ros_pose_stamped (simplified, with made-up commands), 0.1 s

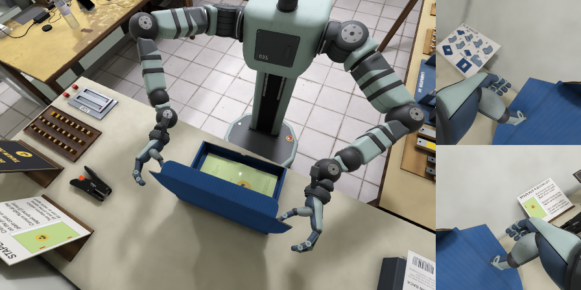R 685 -204 1009, 71 68 -19, 69 -72 0, 58, tips 13 4 104, 17 75 106, 3 75 105, -11 75 102. L 689 199 1008, 70 -69 -18, -71 -71 -1, 58, tips 13 -4 104, 18 -75 105, 3 -74 106, -11 -75 102. Base. Camera 806 97 1606, -42 -24 -87, -38 92 -6
right_pose: {position: {x: 0.6845, y: -0.2039, z: 1.0092}, orientation: {x: -0.715, y: -0.288, z: -0.591, w: 0.240}}
right_gripper: {position: 0.0576}
right_thumb: {thumb_x: 0.0126, thumb_y: 0.0044, thumb_z: 0.1044}
right_index: {index_x: 0.0173, index_y: 0.0745, index_z: 0.1057}
right_middle: {middle_x: 0.0035, middle_y: 0.0747, middle_z: 0.1054}
right_ring: {ring_x: -0.0106, ring_y: 0.0747, ring_z: 0.1020}
left_pose: {position: {x: 0.6889, y: 0.1993, z: 1.0079}, orientation: {x: 0.708, y: -0.295, z: 0.594, w: 0.242}}
left_gripper: {position: 0.0581}
left_thumb: {thumb_x: 0.0128, thumb_y: -0.0039, thumb_z: 0.1043}
left_index: {index_x: 0.0179, index_y: -0.0748, index_z: 0.1051}
left_middle: {middle_x: 0.0033, middle_y: -0.0744, middle_z: 0.1056}
left_ring: {ring_x: -0.0109, ring_y: -0.0755, ring_z: 0.1025}
base: {forward: 0.0000, left: 0.0000, turn_left: 0.000}

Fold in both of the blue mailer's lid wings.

right_pose: {position: {x: 0.6859, y: -0.2037, z: 1.0083}, orientation: {x: -0.715, y: -0.288, z: -0.590, w: 0.240}}
right_thumb: {thumb_x: 0.0126, thumb_y: 0.0043, thumb_z: 0.1043}
right_index: {index_x: 0.0173, index_y: 0.0743, index_z: 0.1057}
right_middle: {middle_x: 0.0034, middle_y: 0.0750, middle_z: 0.1053}
right_ring: {ring_x: -0.0106, ring_y: 0.0745, ring_z: 0.1024}
left_pose: {position: {x: 0.6905, y: 0.1990, z: 1.0064}, orientation: {x: 0.709, y: -0.295, z: 0.593, w: 0.242}}
left_gripper: {position: 0.0583}
left_thumb: {thumb_x: 0.0127, thumb_y: -0.0041, thumb_z: 0.1041}
left_middle: {middle_x: 0.0036, middle_y: -0.0748, middle_z: 0.1055}
base: {forward: 0.0000, left: 0.0002, turn_left: 0.000}
